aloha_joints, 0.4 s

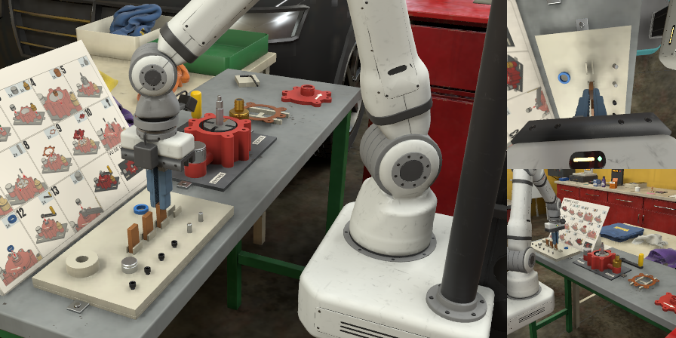R joints -31 10 123 0 46 121, 408 208 50, 0 0 -100, -100 0 0, 7. Torso joints 441. Camera -94 989 558, 35 -83 -44, -92 -40 1
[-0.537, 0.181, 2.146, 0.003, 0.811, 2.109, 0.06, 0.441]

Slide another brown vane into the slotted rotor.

[-0.457, 0.079, 2.094, 0.002, 0.962, 2.260, 0.00, 0.441]
